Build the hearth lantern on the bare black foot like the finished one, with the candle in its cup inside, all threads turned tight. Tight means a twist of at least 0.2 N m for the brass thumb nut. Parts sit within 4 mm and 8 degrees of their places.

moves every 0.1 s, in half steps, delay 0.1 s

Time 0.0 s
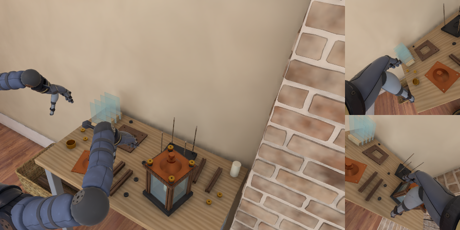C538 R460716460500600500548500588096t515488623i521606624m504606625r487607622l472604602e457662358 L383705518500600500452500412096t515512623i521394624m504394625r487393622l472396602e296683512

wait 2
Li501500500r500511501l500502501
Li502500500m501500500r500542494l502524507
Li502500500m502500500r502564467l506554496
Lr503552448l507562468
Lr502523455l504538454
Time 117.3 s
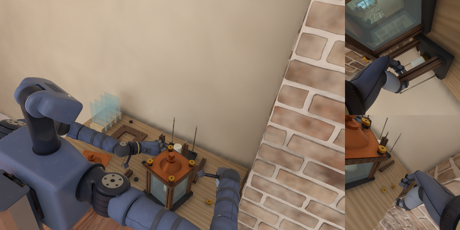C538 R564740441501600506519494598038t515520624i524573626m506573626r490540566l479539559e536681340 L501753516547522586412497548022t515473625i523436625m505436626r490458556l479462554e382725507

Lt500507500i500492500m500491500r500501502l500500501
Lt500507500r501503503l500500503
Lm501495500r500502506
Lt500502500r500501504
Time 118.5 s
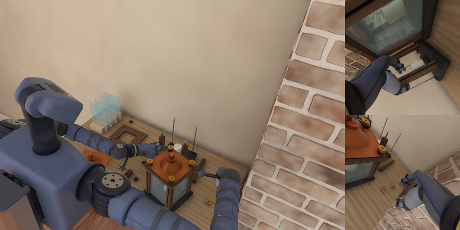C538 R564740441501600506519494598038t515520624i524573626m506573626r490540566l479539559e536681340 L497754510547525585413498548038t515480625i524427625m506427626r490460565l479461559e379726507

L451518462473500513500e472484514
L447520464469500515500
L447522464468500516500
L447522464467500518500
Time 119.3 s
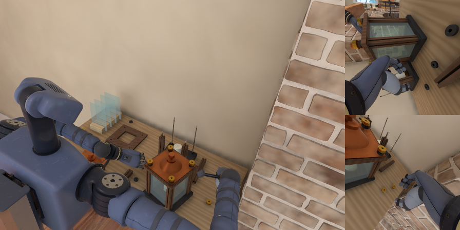C538 R564740441501600506519494598038t515520624i524573626m506573626r490540566l479539559e536681340 L474764493537567564413500550038t515480625i524427625m506427626r490460566l479461559e366720511

L446524465468500516500e471478509
L448524466467500515500
L449524465465500517500
L452524467468502516500
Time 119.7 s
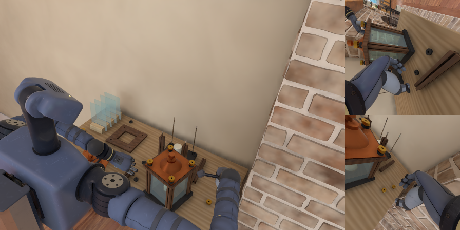C538 R564740441501600506519494598038t515520624i524573626m506573626r490540566l479539559e536681340 L462770484528585545413502550038t515480625i524427625m506427626r490460566l479461559e359716513

L457520471472502514500
L467516478477500511500
L478510486485500507500
L486506492492500504500
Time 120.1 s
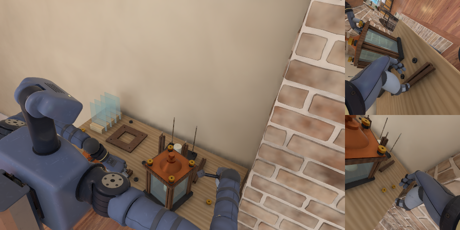C538 R563740441501600506519494598038t515520624i524573626m506573626r490540566l479539559e536681340 L453775477519595526413504550038t515480625i524427625m506427626r490460566l479461559e354713513

hold
L500502500499500502500
hold
hold
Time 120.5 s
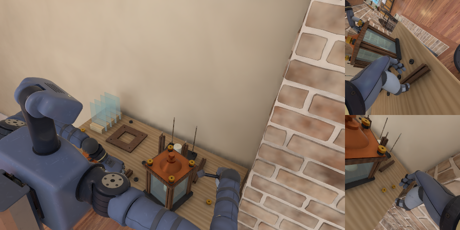C538 R563740441501600506519494598038t515520624i524573626m506573626r490540566l479539559e536681340 L451776476517596522413504550038t515480625i524427625m506427626r490460566l479461559e353713513

hold
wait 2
L498506499
L498514499
L498520499
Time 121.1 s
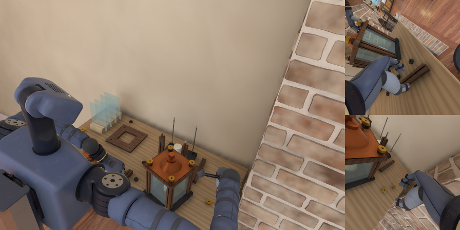C538 R564740441501600506519494598038t515520624i524573626m506573626r490540566l479539559e536681340 L451778476517596522413504550038t515480625i524427625m506427626r490460566l479461559e353713513

L501524498
L501526498
L498526499
L499520502
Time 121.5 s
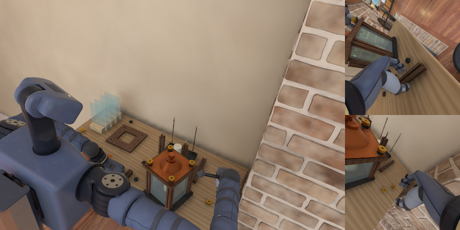C538 R564740441501600506519494598038t515520624i524573626m506573626r490540566l479539559e536681340 L451783476517596522413504550038t515480625i524427625m506427626r490460566l479461559e353716512

L500514500
L500508500
hold
hold
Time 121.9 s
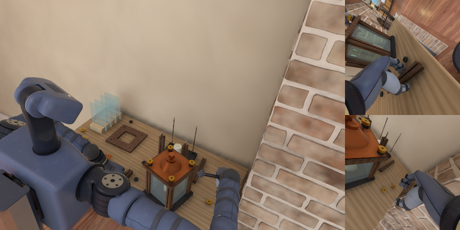C538 R564740441501600506519494598038t515520624i524573626m506573626r490540566l479539559e536681340 L451785476517596522413504550038t515480625i524427625m506427626r490460566l479461559e353717511

hold
Lt500494500i500505500m500506500
hold
Li500506500m500506500
Lt500495500i500506500m500506500
Lt500495500i500506500m500506500
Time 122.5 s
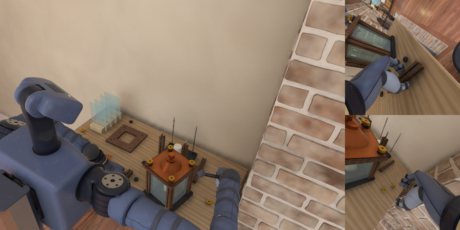C538 R564740441501600506519494598038t515520624i524573626m506573626r490540566l479539559e536681340 L451785476517596522413504550026t515474625i524433626m506433626r490460566l479461559e353717511

Lt500495500i500506500m500506499
Lt500500499m500501499
Lt501488496i499505498m500506497r500500499l500500499
Lt502476492i498510496m500511495r500500497l500500497
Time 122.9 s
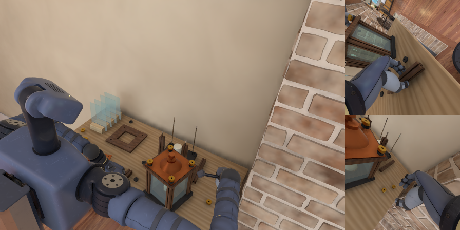C538 R564740441501600506519494598038t515520624i524573626m506573626r490540566l479539559e536681340 L451785476517596522413504550021t515474625i524438626m506437626r490460566l479461559e353717511

Lt504467487i497514494m499515493l501500497
L498494499r500500497
L498484499m499515493r500500497l501499497
L500470500t503470488
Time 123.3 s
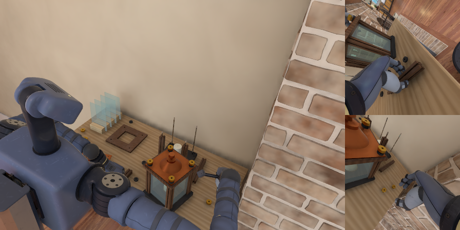C538 R564740441501600506519494598038t515520624i524573626m506573626r490540566l479539559e536681340 L451785476517596522413504550018t515470624i523438625m506437625r490460563l479461557e353717511

L500458500i498515494r500500497
L500456500r500500497l500500498
L500464500
L500478500
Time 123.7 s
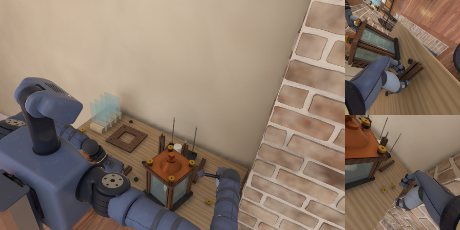C538 R564740441501600506519494598038t515520624i524573626m506573626r490540566l479539559e536681340 L451776476517596522413504550018t515470624i523438625m506437625r491460559l479460553e353713513

L500490500i498515495r500499498l500499498
hold
hold
Lr499499499l500499499
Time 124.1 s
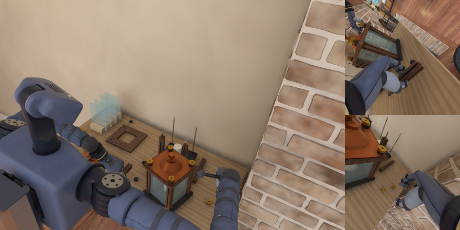C538 R564740441501600506519494598038t515520624i524573626m506573626r490540566l479539559e536681340 L451774476517596522413504550018t515470624i524438625m506437625r491459557l479459551e353712514

Ll501502502
hold
hold
Ll501501502
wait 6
R495494504 L500492503498498499500
R487484508 L505484506494496498500
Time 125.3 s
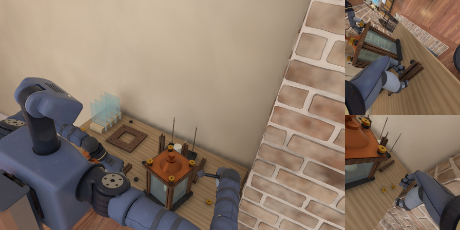C538 R563740441501600506519494598038t515520624i524573626m506573626r490540566l479539559e536681340 L451774476517596522413504550018t515470624i524438625m506437625r490459557l479462554e353712514

R475470514 L509468512486490495500e494476508
R465458521 L513454517480486493500e490474507
R454448526 L514444518476482492500e484476505
R450442530 L516440522473478493500
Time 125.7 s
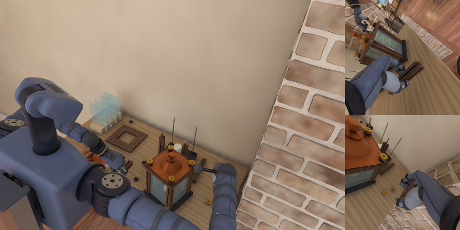C538 R559734444501600506519494598038t515520624i524573626m506573626r490540566l479539559e537681341 L453768478519597514411511543018t515470624i524438625m506437625r490459557l479462554e351708515

R453446527497500500500 L518436523472478491500
R461454523 L518436523472478491500
R473468517 L519436521472480491500
R483480510 L519436521472480491500
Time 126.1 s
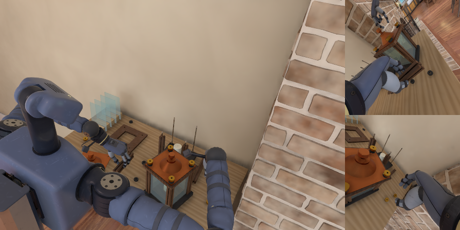C538 R548722451501600505519495598038t515520624i524573626m506573626r490540566l479539559e539681346 L457752482524597495406525522018t515470624i524438625m506437625r490459557l479462554e347703516

R490492503 L519438521472478491500
L518438523472478491500
R500498500 L516436522472478491500
L516438522472478491500
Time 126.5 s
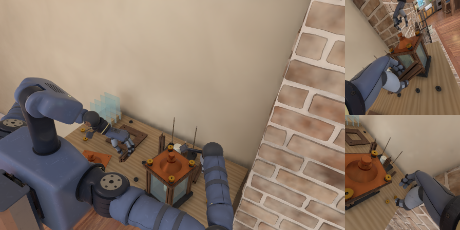C538 R546720452501600505519495598038t515520624i524573626m506573626r490540566l479539559e539681346 L461740486531593480406533503018t515470624i524438625m506437625r490459557l479462554e345701516

R500500500 L517438520472478491500
L517438520472478491500
L517438520472478491500e500488503
L517440520472480491500
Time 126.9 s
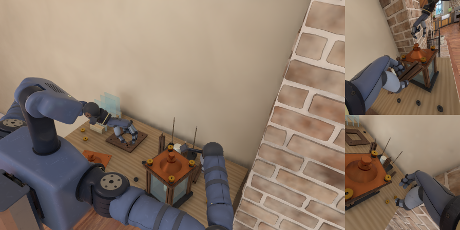C538 R546720452501600505519495598038t515520624i524573626m506573626r490540566l479539559e539681346 L466724491543584466410537477018t515470624i524438625m506437625r490459557l479462554e344699516

L517438520472480491500
L517438520473478493500
L516440519473478493500
L517442520472478491500
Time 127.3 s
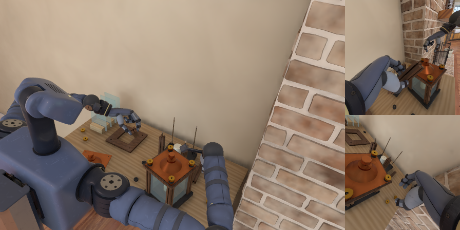C538 R546720452501600505519495598038t515520624i524573626m506573626r490540566l479539559e539681346 L470710495554572457417535455018t515470624i524438625m506437625r490459557l479462554e346698516

L521450523472478491500
L527460527472478491500
L535474533472478491500
L542488541472478491500
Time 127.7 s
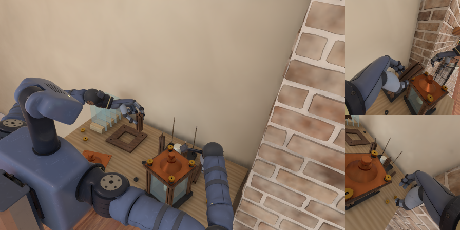C538 R546720452501600505519495598038t515520624i524573626m506573626r490540566l479539559e539681346 L476700500565559452429527436018t515470624i524438625m506437625r490459557l479462554e350701517

L547496544472478491500
L548502546472478491500
L548504546472478491500
L547504544473478490500e546532492
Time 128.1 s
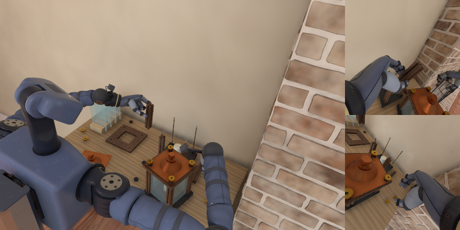C538 R546720452501600505519495598038t515520624i524573626m506573626r490540566l479539559e539681346 L487698510576544452442515420018t515470624i524438625m506437625r490459557l479462554e360709516

L542504541476480492500
L537502535479482495500
L525502523484488495500
L514500515491492496500
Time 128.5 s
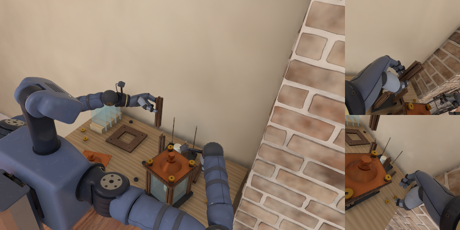C538 R546720452501600505519495598038t515520624i524573626m506573626r490540566l479539559e539680346 L495699518584532456453504412018t515470624i524438625m506437625r490459557l479462554e367713515

L505500506
L502498501500498500500
hold
hold
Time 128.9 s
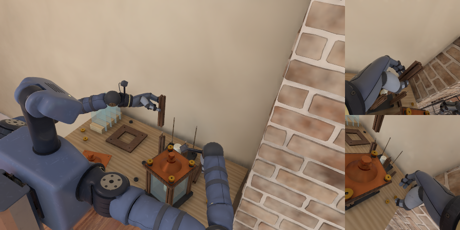C538 R546720452501600505519495598038t515520624i524573626m506573626r490540566l479539559e539680346 L497699520586529458456501410018t515470624i524438625m506437625r490459557l479462554e370715514

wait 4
L498498499
hold
hold
hold
B504500500
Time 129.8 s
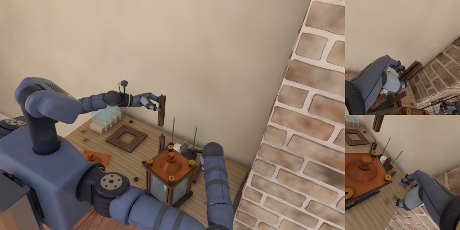C538 R546720452501600505519495598038t515520624i524573626m506573626r490540566l479539559e539680346 L497698519586529458456501410018t515470624i524438625m506437625r490459557l479462554e370715514

B516500500
B531500500
B544500500
B552500500
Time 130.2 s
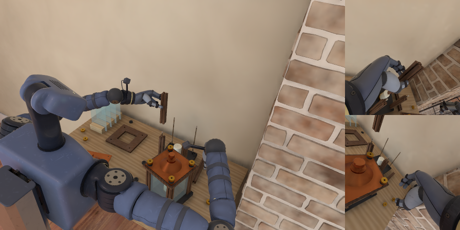C538 R550719458501600506519494598038t515520624i524573626m506573626r490540566l479539559e543680352 L501697526586529459456502410018t515470624i524438625m506437625r490459557l479462554e373715520

B552500500
B545500499
B533500499
B517500500
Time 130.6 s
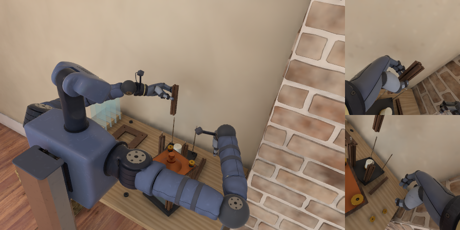C538 R562721479501600504519496598038t515520624i524573626m506573626r490540566l479539559e554680370 L513699547586529458456501410018t515470624i524438625m506437625r490459557l479462554e384715538

hold
hold
hold
hold
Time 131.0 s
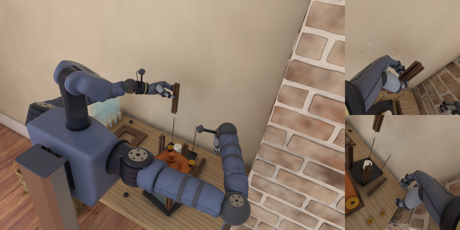C538 R562720479501600505519495598038t515520624i524573626m506573626r490540566l479539559e556680374 L513698547586529458456502410018t515470624i524438625m506437625r490459557l479462554e386714542

hold
hold
hold
hold
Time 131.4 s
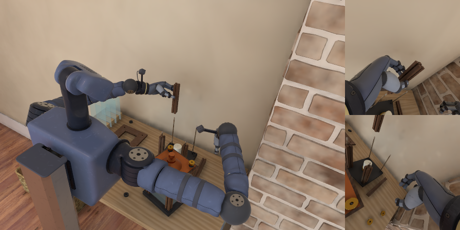C538 R563720480501600505519495598038t515520624i524573626m506573626r490540566l479539559e556680374 L514699548586529458456501410018t515470624i524438625m506437625r490459557l479462554e386715542

hold
hold
L502508501
L502514501
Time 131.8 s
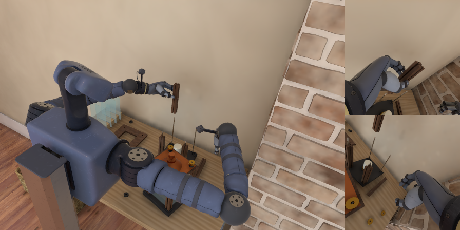C538 R563720480501600505519495598038t515520624i524573626m506573626r490540566l479539559e556680374 L514698548586529458456501410018t515470624i524438625m506437625r490459557l479462554e386715542

L502522501
L502528501
L503526502
L503518502
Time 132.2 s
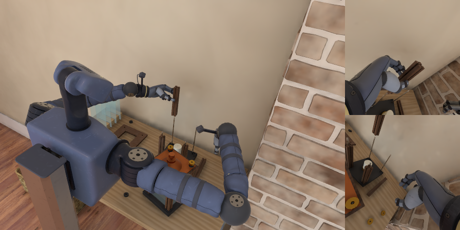C538 R563720480501600505519495598038t515520624i524573626m506573626r490540566l479539559e556680374 L514704548586529458456501410018t515470624i524438625m506437625r490459557l479462554e386717541

L500510500497500500500
hold
L498500499500500500500
hold
hold
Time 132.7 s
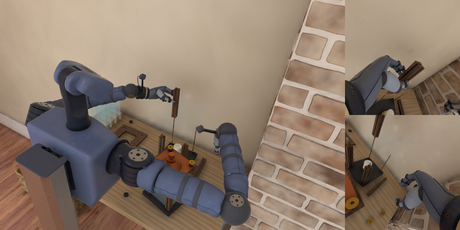C538 R563720480501600505519495598038t515520624i524573626m506573626r490540566l479539559e556680374 L514706548586529458456500410018t515470624i524438625m506437625r490459557l479462554e386718540

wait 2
L499500502
L500502503
L500504503
hold
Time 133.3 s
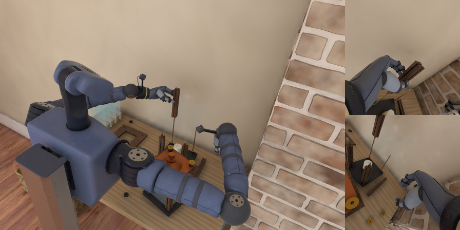C538 R563720480501600505519495598038t515520624i524573626m506573626r490540566l479539559e556680374 L515706548586529458456501410018t515470624i524438625m506437625r490459557l479462554e386718540

L500504500
L500504500
L500508500
L500510500
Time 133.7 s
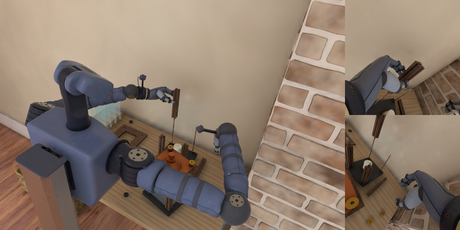C538 R563720480501600505519495598038t515520624i524573626m506573626r490540566l479539559e556680374 L515707548586529458456501410018t515470624i524438625m506437625r490459557l479462554e386719540

L500510500
L498508499
L498508499
L500506500
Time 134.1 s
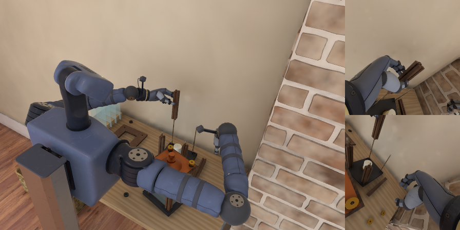C538 R563720480501600505519495598038t515520624i524573626m506573626r490540566l479539559e556680374 L515709548586529458456500410018t515470624i524438625m506437625r490459557l479462554e386720540

hold
hold
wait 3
L498504499
L498512499
